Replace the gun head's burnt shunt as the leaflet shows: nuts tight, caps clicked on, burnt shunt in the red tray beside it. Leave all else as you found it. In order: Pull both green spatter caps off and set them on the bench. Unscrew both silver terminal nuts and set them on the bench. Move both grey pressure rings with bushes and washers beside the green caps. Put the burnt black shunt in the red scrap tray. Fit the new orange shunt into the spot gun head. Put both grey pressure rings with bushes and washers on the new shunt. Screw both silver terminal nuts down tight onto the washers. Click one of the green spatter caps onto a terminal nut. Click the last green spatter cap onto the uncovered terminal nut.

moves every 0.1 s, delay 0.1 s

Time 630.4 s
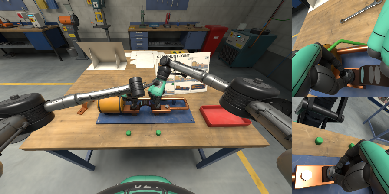C545 R517602343500600500451500413003t515534624i516561625m507545562r490543556l478542551e572547299 L483602343500600500552500414004t516466624i515440626m507455563r490458556l478458551e415556292 E500542

R500500500500505500500t500503499i500496499 L500501500500505500500t500497499i500504499r500499500
R500500500501523500500t500499500i500501500 L500501499500524500500t500501500i500499500r500501500
R500500500501543500500t500499500i500502500e545505485 L500501499499544500500t500501500i500498500r500501500
R501500500500555500500t500498500i500502500 L499501498499556500500t500502500i500498500e457485477
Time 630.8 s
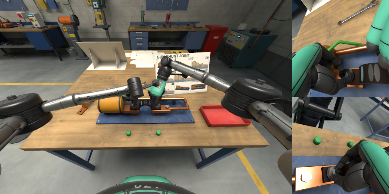C545 R517602343500600500441500419005t515533624i516562626m507545562r490543556l478542551e575548298 L483602343500600500541500409006t516467624i515439626m507455563r490457556l478458551e412555290 E500542

R501500499500557500500t501498500i500502500 L499500498500558500500t500502500i500498500
R501499499500556501500t501496500i500503500 L499499498500557499500t500505500i500496500m500500502r500500502l500501501
R500499499500555501500 L500499499500556499500t499504500i500497499m500502504r500501504l500502504e478483485
R500499499500552501500i500501500m500499504r500499502l500499501 L499499500500553498500m500502507r500501503l501503504
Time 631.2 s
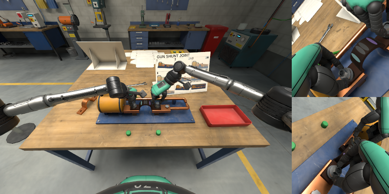C545 R517602343502600500402502482010t515530624i516565626m507545562r490543556l478542551e595548289 L482602343499600499465499406011t516470624i515434626m507455563r490458556l478458551e397549282 E500542

R499499499501549501500m500498507r500498506l500499503e524487483 L499499501501549498500m500501504r500501506l501501505
R499499499501546501500t500499500i499500499m500498507r500499505l500499503 L499499502501546498500i500501500m500502504
R499499499501545501500m500500506r500499503l501498506e509498492 L499499502501546499500m500501504r500500504l500500503
R499500500500546500500i499500500m500500502r500500502 L500499502500547500500
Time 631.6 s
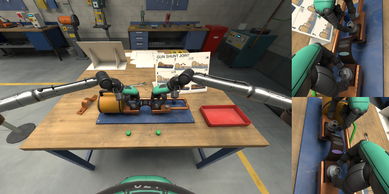C545 R517602343501600500413501549012t515528624i516566625m507543569r490541561l478541554e605545282 L482602343499600500413500450013t515473624i515432625m507457569r490460563l479460556e395545281 E500542

R499500500500549500500m500500502r500500502l500500503 L501499501500550500500r500500502l500500502
R499499501501552500500m500500502r500500502l500500502 L501499501499553500500m499499501
R499500500501555500500r500500502 L500500501499555500500m499499501l500500501e543502528
R499499500500556499500r500500502 L501499501500557500500
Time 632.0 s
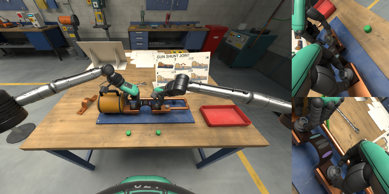C545 R517602342500600499462501593012t515527624i515567626m507542572r490541563l478540558e604547283 L482602343500600500401500517012t515473624i515433625m507458573r490460565l479460559e404549288 E500542

R499499500500557499500m499501502e458511525 L501499501500558500500m500499501e555491527
R500499500500556499500r500499501 L501499500500557501500m500499501
R500500499500540498500r500499501 L500499501500540502500
R500501498499519498500 L500499500500518502500
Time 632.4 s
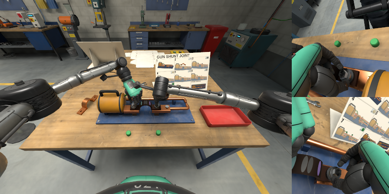C545 R517602343498600501538500593013t515527624i515567626m506543574r490541565l478539559e589553291 L483602343502600500443501582013t515473624i515433625m506457573r490460566l478461559e425547298 E500542

L499499500
hold
hold
hold
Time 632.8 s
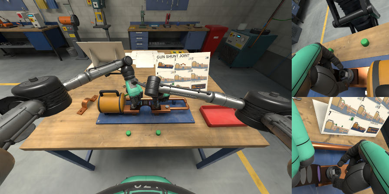C545 R517602343500600500553500585013t515527624i515567626m506543574r490540566l478539559e585554293 L483602343500600500456500590013t515473624i515433625m506457574r490460566l478461559e429546300 E500542

Rt500501500i500498500 Lt500499500
R500500500500499500500t500504500i500494500 Lt500495500i500504500
hold
Rt500504501i501494500 Lt500496500i500504500
R500499500500498500500t500503501i501494500 L500500499500498500500t500496500i500504500
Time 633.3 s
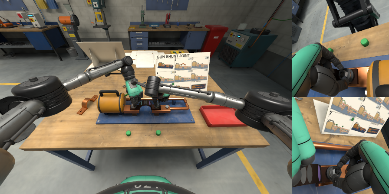C545 R517602343500600500552500585008t515530624i515563626m506543574r490540566l478539559e585554293 L483602343500600500456500590008t515469624i515436625m506456574r490460566l478461559e430546300 E500542

R500500500500496500500t500504500i500499499 L500500500500496500500i500505500
R500500499500490500500t500502499i500496499 L500500500500490500500t500496500i500499500e490499498
R500500499500482500500t500508497i501490497m500500499r500500499e515493495 L500500500500481500500t500495498i501506498
R500500500500465500500t501514496i503483495m500500497r500500497l501500497 L499500499500464500500t501489496i502512496m500500497r500500497l501500498
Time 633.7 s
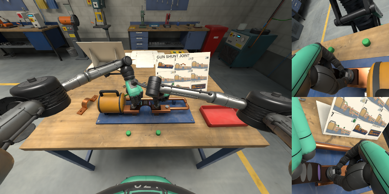C545 R517602343500600500546500589005t515533625i515562626m506544575r490540566l478539559e586554292 L483602343500600500451500587005t515467625i515437626m506456574r490460566l478461559e428546299 E500542

R500500500499449501500t501517494i504480492 L499500499500448499500t502484494i503518494
R500500499499440501500i503482493m500500497r500500497e542486475 L499500499500439499500t502485495m500500497r500500497l501500497e442502472
R500500499500439501500t502518494m500500497r500500497l501501498 L499500499500438499500t502485495m500500497r500500497
R500499499501444501500i502482493m500500497l501501498e524483484 L499500499500443499500m500500497l500500498
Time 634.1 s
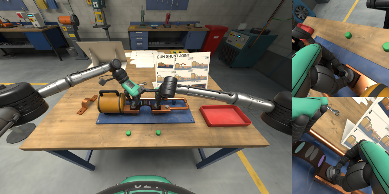C545 R517602343501600499486501599003t515533624i517560626m506544572r490540563l479539556e600549286 L483602343499600500409499541003t514466624i516439625m506456571r490460563l479461557e410547292 E500542

R501499499500450501500m500500497r500500497l500500498 L499500498501449499500t503485495m500500497r500500497l500500498
R501500500500454501500m500500497r500500497l500500498 L499500498501453499500
R501500500499455501500 L499500498500455499500t504485495m500500497r500500497l500499498
R501499500499456501500m500500497r499501498l500501498 L499500498500455499500
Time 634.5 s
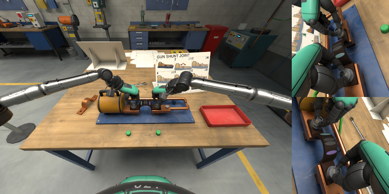C545 R517602342501600500424501565003t515534624i516560626m506544568r491540559l479540554e606544281 L482602343499600500405499469003t514465624i516439625m506456568r491460560l479461554e396544283 E500542

R501500500499455501500 L500500498500455500500m500500497r499499498l500499498
R501500500500454501500m500500497 L500500498500454501500
R501499500500452501500t500517494m500500497r500501499l500501499e472507520 L501501499500452501500m500499498l500499498
R501499500499447500500 L501501499500446501500m500499498r500499499
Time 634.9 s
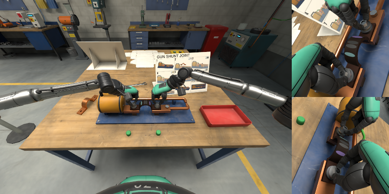C545 R517602343501600501400501508003t516534624i515560626m506544565r490541557l479541552e601547285 L482601343500600499442500419002t515465624i516438626m506456565r490459557l478459552e394543281 E500542

R501499500499441500500 L501501500500441501500
R500500500499438500500t500516495m500501500r500502499e442496528 L500501501500437502500
R500499500499440500500 L501500501500439502500r500498499
R500498500499459499500e457489515 L501500500501458502500
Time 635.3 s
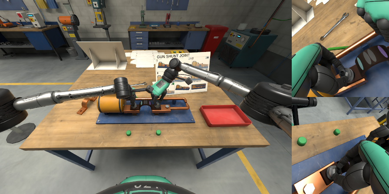C545 R517602343499600501424500435003t516534624i515560626m506544563r490542556l478542551e583547296 L483601343502600500517499401003t516465624i516439625m506455563r490458556l478459551e405548288 E500542

hold
L500500500500496502500
hold
hold
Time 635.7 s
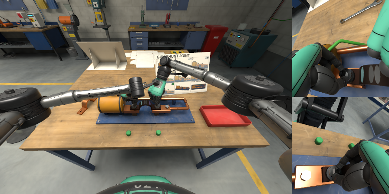C545 R517602343500600500451500413004t516534624i515560626m506545563r490543556l478542551e573545299 L483602343501600501552500414004t515466624i516439625m506455563r490457556l478459551e414551293 E500542

hold
Rt501513496i503484495 L500500500500501500500t503487496i501513496
R500499500500505500500t500505499i501494499 L500500500500506500500t501495499i500505499
R501500500500524500500t500499500i500501500 L500501500500524500500t500501500i500499500e479492491
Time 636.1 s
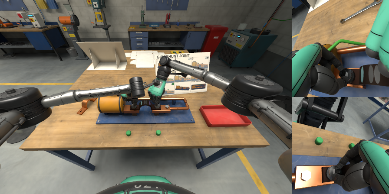C545 R517602343500600500451500413004t515534624i516561626m506545563r490543556l478542551e572545300 L483602343500600500551500414004t516466624i516439625m506455563r490457556l478459551e414551293 E500542

R501500500500544500500t500499500 L499501500499544500500
R501500500500555500500t500498500i499501500e554503478 L499500498499556499500t500502500i501498500
R500500500500557500500t500498500i499501500 L499499498500558499500t499502500i500498500
R500500500501555500500t500495500i499504499m500500501r500500501l500500501 L499499498500556498500t499503500i500497500e470488478
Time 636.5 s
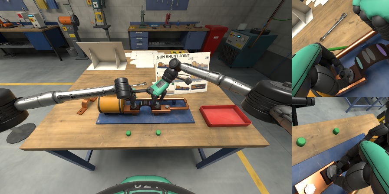C545 R517602343501600500411501455008t515531625i515564627m506545563r490543556l478542551e586546294 L482602343499600499493499400008t516468624i516435626m506455563r490457556l478459551e403548287 E500542

R500500499501553501500i500504499m500499505r500498504 L499499499500553498500i500498499e479483485
R500500499501549501500i500503499m500498507r500499503l501498505 L499499500500550498500
R500499499500547502500m500499504r500498506l500499503 L500499501500547499500
R499499499500545501500i500499500m500500502l501497504 L500498502501545499500t500501500i500501500m500501502r500501502l500501501
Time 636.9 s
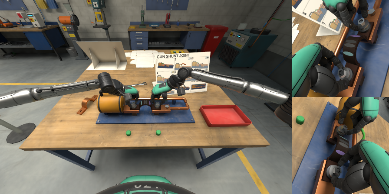C545 R517602343501600500403501525013t515527625i515568625m506543569r490542559l479540554e602544285 L482602343499600499428499430012t515471624i516433625m506455563r490457556l478459551e394542281 E500542

R499500498500544500500m500500502r500500504l501498503 L500498502500545498500
R499500499500544500500r500500502l501499503 L499499501500545498500t500501500m500501505r500502504l500500503
R499500500500547500500m500500502r500500502 L500499501500547499500t500501500i499500500m500500506r500501504l501501503
R499500500501551500500m500500502r500500502 L501499501500551500500t500501500m500500506r500501504l500501502e532507523
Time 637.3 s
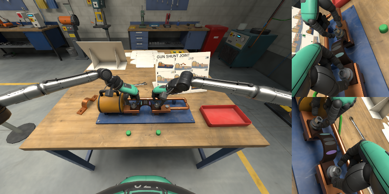C545 R517602342500600499436501577013t515527625i515567626m506543570r490541564l479538558e606541282 L482601343500600500401500486011t515472624i516434625m506456566r490459559l478459553e397544283 E500542

R499499500501555500500m500500502l500500501 L502499501500555500500t500501500m500500502r500501505l501502503
R500499501501557499500m500500502r500500501 L501499501500558500500m500500502r500501504l501502503
R500500500500558499500m500500502e460512525 L501500501500559501500m500500502e556497528
R499500500500558499500 L501499501500559501500r500500502l500500502e559489525
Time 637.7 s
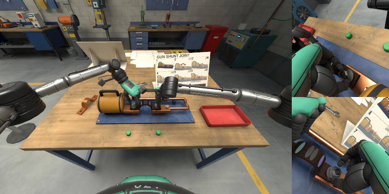C545 R517602343499600500506500600013t515527625i515567626m506543573r490541566l479538559e599545287 L483602343501600500419501559013t515473624i515433625m506456571r490460564l479462557e412546293 E500542

R499500499499548499500 L500499501500549501500m500500502
R500500498499527498500 L500499500500527502500m500500502
L499499500500509502500m500500502l500499501
hold
